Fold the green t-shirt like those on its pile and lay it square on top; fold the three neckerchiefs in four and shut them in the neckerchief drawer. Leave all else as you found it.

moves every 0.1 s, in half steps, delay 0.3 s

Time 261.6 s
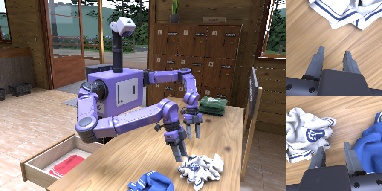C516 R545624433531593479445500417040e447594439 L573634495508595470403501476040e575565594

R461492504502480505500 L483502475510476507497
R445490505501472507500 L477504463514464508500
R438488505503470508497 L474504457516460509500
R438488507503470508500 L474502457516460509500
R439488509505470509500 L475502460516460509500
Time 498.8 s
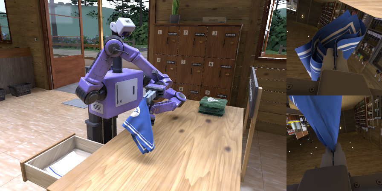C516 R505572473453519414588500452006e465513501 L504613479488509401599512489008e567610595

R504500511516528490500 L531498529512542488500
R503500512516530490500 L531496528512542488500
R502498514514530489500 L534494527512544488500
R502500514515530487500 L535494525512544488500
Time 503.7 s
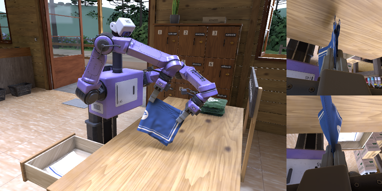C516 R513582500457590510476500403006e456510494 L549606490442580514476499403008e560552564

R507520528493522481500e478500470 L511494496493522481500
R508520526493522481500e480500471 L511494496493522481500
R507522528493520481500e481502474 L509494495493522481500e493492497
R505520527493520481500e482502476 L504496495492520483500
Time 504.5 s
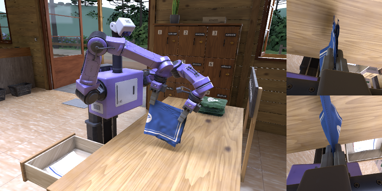C516 R516589508478597511454499411006e450510485 L551604488463591519454500411008e556549560

R507522528490518484500e498502490 L499496502490518484500
R507522528490516484500 L501494503490516484500
R506524529490516484500e501498507 L500494504490516484500
R506522529490514484500e503498508 L500494509489514486500
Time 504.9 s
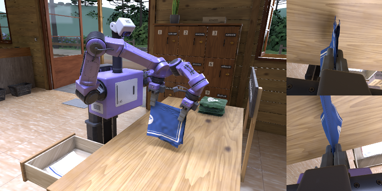C516 R517593512490599506443499418006e448510482 L552604488475595517444500417008e556545562

R505522527490512484500e507500503 L499494511489512486500
R504516520e505502503 L500496509492508490500
Re504502502
hold
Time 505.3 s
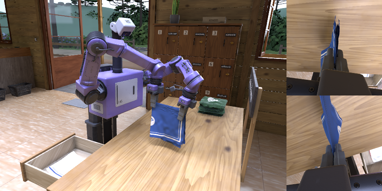C516 R518597517499600500437499422006e449510483 L552603489484598512437500422008e557542566

hold
hold
hold
hold
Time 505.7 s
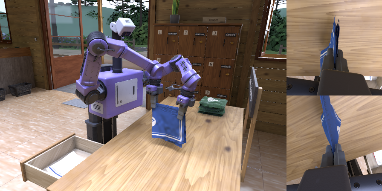C516 R519598518501600499436500423006e449510483 L552603490487599510436500423008e557541568

hold
hold
hold
B499500496
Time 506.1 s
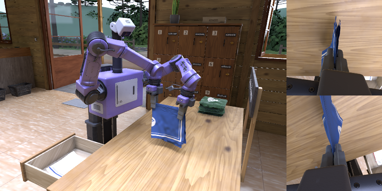C516 R519598518501600499436500423006e449510483 L552603490487599510436500423008e557541568

B499500490
B498500482
B497500475
L499500497 B495500468
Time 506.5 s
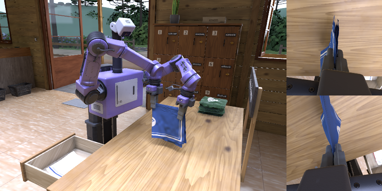C516 R518598518501600499435500424006e448510484 L551603489487599511435500424008e557541567

B495500462
B494500456
L498500499 B493500450
R498500499 B492500444
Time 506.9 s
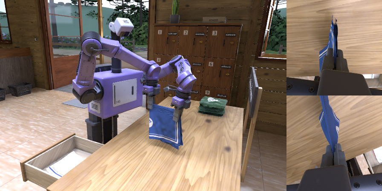C516 R512598513501600499428500430006e440510485 L542603482488599512429500430008e555541559

B492500439
L498498499 B491501434
B490501430
L498498499 B490501426
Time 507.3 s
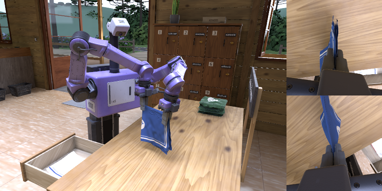C516 R502598507501600499420500441006e429510489 L528603472490599513420500440008e552541548

R497498501 B489501423
B489501420
B488501418
B488501416
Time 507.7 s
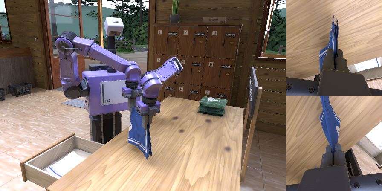C516 R483598500500600499408500462006e405510501 L499603460493599515408500461008e540541526

B488501414
B489501413
L500500500 B488501413
B488501414
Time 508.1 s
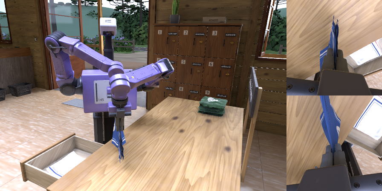C516 R462598498500600499401500485006e387510519 L468603455497599517401500485008e524541510

B488501415
B489501416
B489501418
B489501421
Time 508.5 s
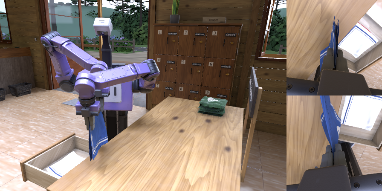C516 R443598501500600499400500508006e376510535 L440603458501599517400500507008e509541500

B489501424
B490501428
B491501432
B491501437
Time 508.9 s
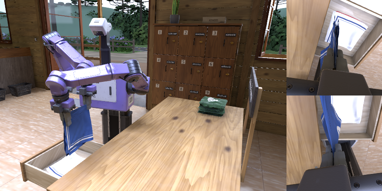C516 R425598508499600499405500531006e368510557 L411603467505599516405500531008e488541491

B492501442
R502500501 B493501448
L503500499 B494501453
R503500499 B494501459
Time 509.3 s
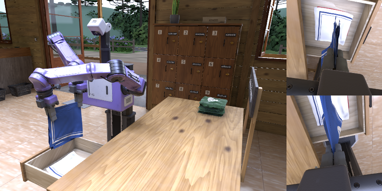C516 R410598519499600499414500551006e365510582 L387603482509599514414500551008e465541489

B495501465
B496501472
B497501479
L501500498 B498500486
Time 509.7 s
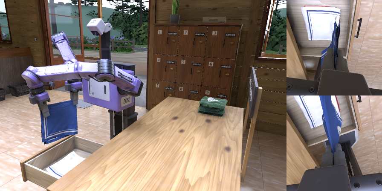C516 R402598526499600499421500562006e365510594 L375603492510599513421500561008e453541489

B500500493
hold
L501500498
hold
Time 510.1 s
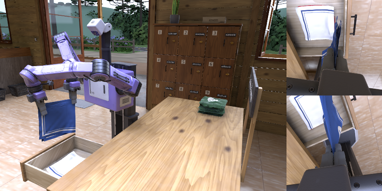C516 R400598529499600499424500565006e366510599 L371603497511599513424500565008e449541490

R502500501
hold
hold
hold
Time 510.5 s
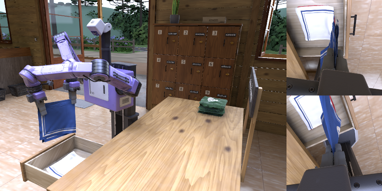C516 R400598529499600499424500565006e366510599 L371603496511599513424500565008e449541490

hold
hold
hold
hold
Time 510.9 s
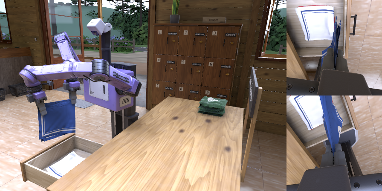C516 R400598529499600499424500565006e366510599 L371603496511599513424500565008e449541490

hold
hold
hold
hold
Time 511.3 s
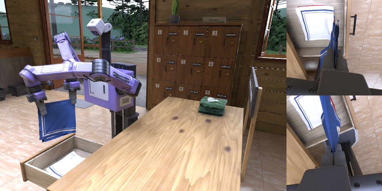C516 R400598529499600499424500565006e366510599 L371603496511599513424500565008e449541490

hold
hold
Re490504498
Re464518488
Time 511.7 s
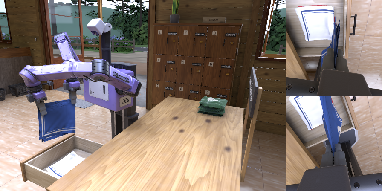C516 R400598529499600499424500565006e366510599 L371603496511599513424500565008e449541490

Re439534481
Re424548474
Re421556470
Re425562468
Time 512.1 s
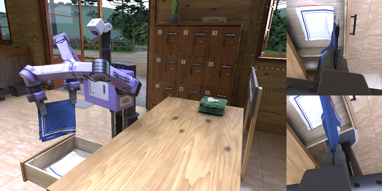C516 R400598529499600499424500565006e362512597 L371603496511599513424500565008e449541490

R503502497e435562464 L506502496
R521510488500496500500e467550456 L527510484500496500500
R539518474500492500500e500532447 L549522470500492500500
R553524465500488500500e526520439 L568528458500488500500
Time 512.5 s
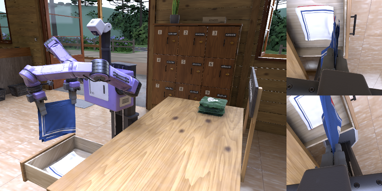C516 R400598529499600499424500565006e350522592 L371603496511599513424500565008e449541489

R561526462500488500500e537514438 L577532452500488500500
R562528460500488500500e541514440 L577532452500488500500
R561530462498488499500e544516443 L577532452500488500500
R559530463498488499500e546520444 L575532453500488500500
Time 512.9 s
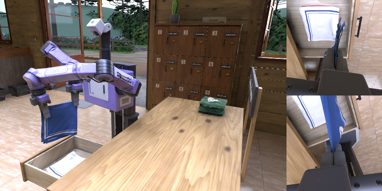C516 R406601525499600499421500562006e350526586 L379606491510599513421500561008e455541486

R559528463498486499500e545522446 L577532452500488500500
R560528461500486500500e548522447 L577532452501488498500
R561528462500486500500e548524449 L577532452501488498500
R561528462500488500500e550526453 L576534454501488498500
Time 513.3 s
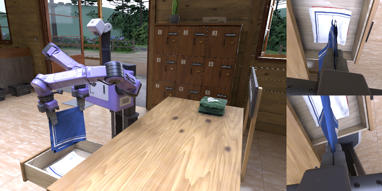C516 R415606519499600499417500556006e356528576 L391611483509599514417500556008e467542480

R560528461498488499500e548532454 L575532453500486500500
R560528461498488499500e546540453 L575532453500486500500
R556532464499488497500e540542457 L571534456498488499500
R546542473498492495500e527540464 L557546467498492495500
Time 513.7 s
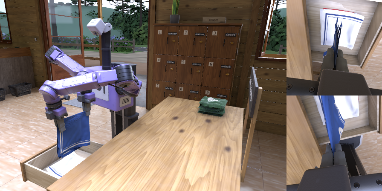C516 R426611511499600499413499549006e366533565 L405617474508599515413500549008e482545476

R533554482494496493500e510536474 L539556478495496491500
R520562489493498490500 L526566488496498489500
R517566492494500489500 L519568491494500489500
R516566494494500489500 L519570491494500489500
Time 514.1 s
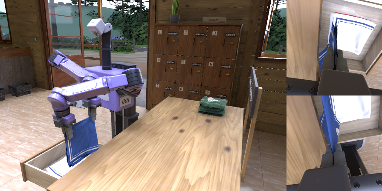C516 R434617506501600499411501545006e371540559 L415624468509599514410501544008e490549475

R519568493494500489500 L519568491494500489500e482524492
R519568493494500489500 L519568491494500489500e482526492
R516564494494500489500 L517566492493500490500
R511552496 L511554494
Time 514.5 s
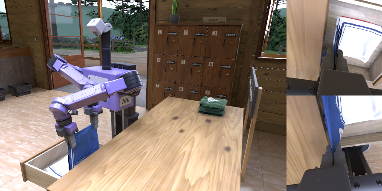C516 R437628505507600495411508545006e371545556 L418635467515598511411509544008e487552473

R505538498 L508540497497500497500
R504528500e499520493 L505530498
R500524500498500499500 L503524499
R491520505499500497500 L492520503
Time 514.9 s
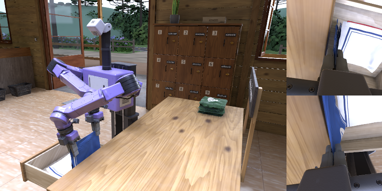C516 R439636504511599493411513544006e371550555 L420644466519598509411513544008e485555472

R479516508 L481516509499500497500
R472514513497500497500 L474512512
R469512514497500497500 L469510514497500497500
R468512516497500497500 L469510514497500497500
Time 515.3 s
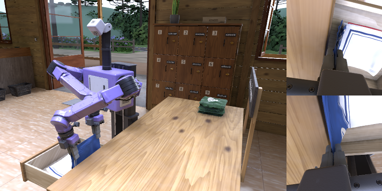C516 R439640504512599492411514544006e370552554 L420648466519598509411514544008e484557472

R469512514499500497500 L471510515497500497500e462508502
R468516516500500496500 L471514515e464512501
R467520518 L471518515499500497500e462514502
R466522517498500495500 L469522514497500497500e459516503
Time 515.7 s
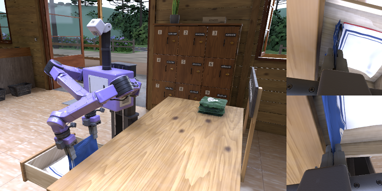C516 R434642506514599491412516544006e366552555 L415650468522597508411516543008e478557472

R465524519e471498515 L469524514498500495500e456516504
R465524519497500497500 L469524514
R467522515 L472522513499500497500
R479516512499500497500 L480514511
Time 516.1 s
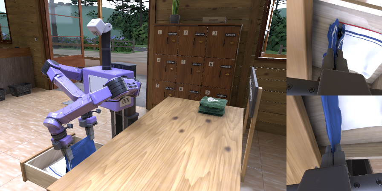C516 R428646509516598490412519544006e360552558 L411653470524597507412519543008e472559473

hold
hold
R499500502
L500500500
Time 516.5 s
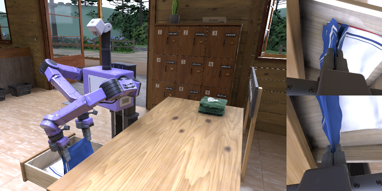C516 R424649511518598489412521544006e356552560 L406656472525597506412520543008e465561474

hold
hold
R500500500
hold
R497504501 L497504501498500499500
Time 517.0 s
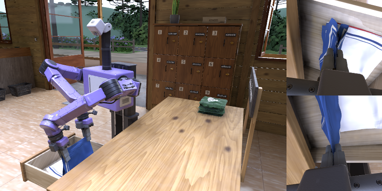C516 R423649512518598489413521544006e356552560 L406656472525597506412520543008e465561474

R489514506499500497500 L489514504499500497500
R480524511 L482522510497500497500
R472530513497500497500 L477528511498500495500
R469532514497500497500 L474530512
R471532515497500497500e471522511 L474532512498500495500
R471534515498500495500e470522513 L474532512
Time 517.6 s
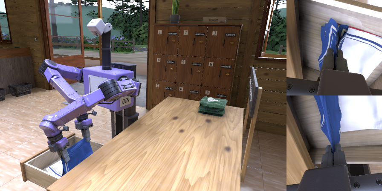C516 R422651512519598489413522544006e354553561 L405658473526596506412521543008e462562475

R471534515e470522513 L474532512497500497500
R471534515498500495500 L475532511497500497500
R472534513 L475532511
R474536514 L477532511499500497500
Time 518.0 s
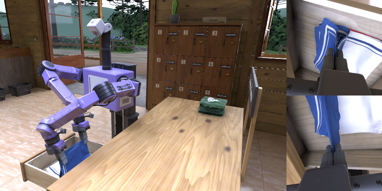C516 R417656515521597488413524543006e350555562 L401663475529596505413524543008e456566477

R474536514499500497500 L477532511499500497500
R474536514 L477532511e469534514
R474538514499500497500 L477534511497500497500e473534516
R474538512499500497500 L477534511
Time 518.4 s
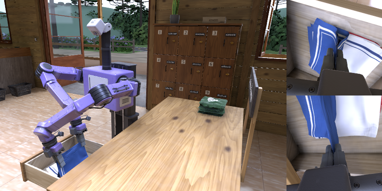C516 R413662517523596487414526543006e346558564 L397668477531595504413526543008e450570479

R474536512499500497500 L477534511
R474534512 L478532510
R474534512e482522511 L480526511
R477530511 L482522510
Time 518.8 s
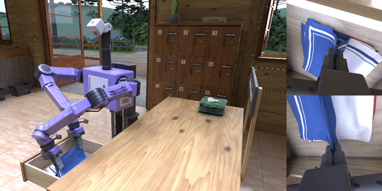C516 R409668519524596487414528543006e344562566 L393674479532595503414528542008e445575482

R477530511499500502500 L483518508
R477528511 L483518508
R477528511 L483518508501500503500
R479526512501500503500 L484516506
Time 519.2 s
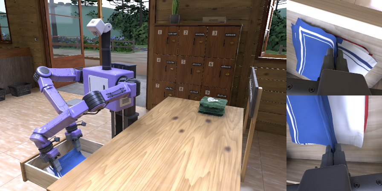C516 R404674521525596486414529543006e341566567 L390679481533594503414529542008e441580485

R480524511503500503500 L486510507502500505500
R483520508502500505500 L486506507502500505500
R485516509502500505500 L486504507502500505500
R488514508502500505500 L487502505502500505500
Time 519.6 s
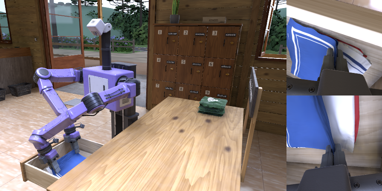C516 R401678523524596486414528543006e340567568 L387681482532595503414528542008e439582487

R491508505
hold
hold
L500500500
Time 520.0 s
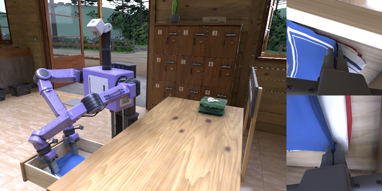C516 R398681524522597487413525543006e340568568 L385682483529596504413525543008e439583487

hold
R499500502500500500503 L500500500500500500505
R499500502501500503500 L497500501502500501500
R497500503502500505510e501502498 L495498502503500503506
R495500502504500506500e504500495 L491498505504500506500
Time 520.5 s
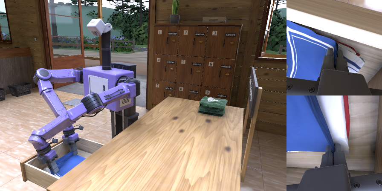C516 R398682524521597488413524543006e340568567 L385682483528596504413524543008e439583487

R492500503505500509505 L491498505503500508505
R492500503 L489498506503500508500
R492498503504500506505 L487498505504500506506
R494496504 L484496506502500505500
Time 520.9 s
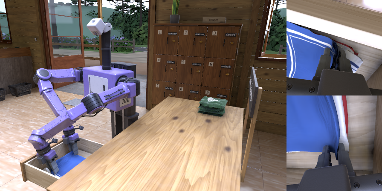C516 R397682525519598489413522544023e340568567 L384682483526596506412522543023e439583487

R494496504503500503505 L483498508503500503505e499510502
R494498504 L483496508502500505500
R492498503502500505500 L484496506
R491494505 L481494507502500505500
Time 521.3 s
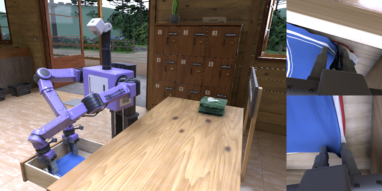C516 R396681525515598491412518544034e341567566 L381682484523597507412518543034e439583487

R489492506502500505504 L477494511502500505504
R486490507502500505500 L474494512502500505500
R486490507502500505500 L473492512502500505500
R488488508502500505500 L475490511
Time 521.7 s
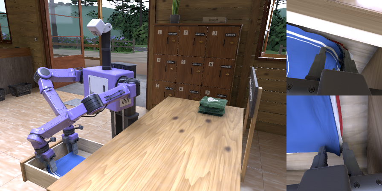C516 R394681526513599492412515544038e342565566 L378681486520598508411515544038e439584487

R490484507502500505503 L477486511503500503500
R491482505 L481482509
R492480503503500503500 L481480509503500503503
R492474503503500503500 L486472507
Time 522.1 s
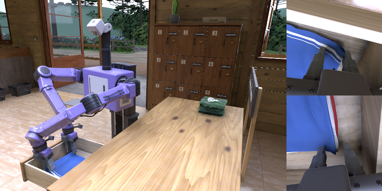C516 R392679527510599493411512544041e342564567 L374680487518598509411512544038e437584489

R495464502503500503500 L489462506502500505500
R497456503502500505500e499470511 L494452504502500505500
R499450502502500505500 L497446503501500507500
R511434496504500506500 L509430495502500505500e533454471
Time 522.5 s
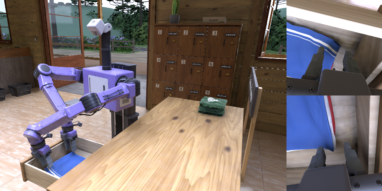C516 R391675528508600494411510545041e342559568 L371675489516598511411510544041e436582489

R524414487504500506500e516446508 L525412489504500506500e551440462
R538396480504500506500e525440507 L538394480504500506500e564428457
R545388479504500506500e529440509 L545386479504500506500e571424460
R547384480504500506500e531438510 L548382478e572424467
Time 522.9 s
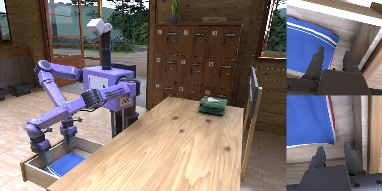C516 R392665527505600496411507545041e343552569 L372665488513598512410506544041e441574485

R547382480e533440511 L547382480503500503500e573428474
R547384480502500505500e535444510 L547382480503500503500e573432481
R547386480502498505500e535450510 L547386480505500504500e573438485
R536414484 L536412484e554454492
